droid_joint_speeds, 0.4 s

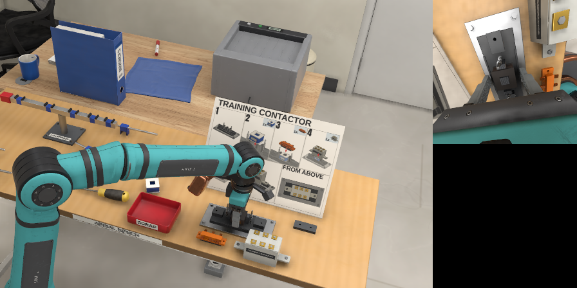R joints 41 6 100 0 74 -137, 552 -430 41, 0 0 -100, -99 -11 0, 62. Camera -531 -771 1230, 72 29 -63, 41 -91 6

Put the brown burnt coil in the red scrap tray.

[-0.01, 0.00, 0.01, -0.02, -0.02, 0.01, 0.71]
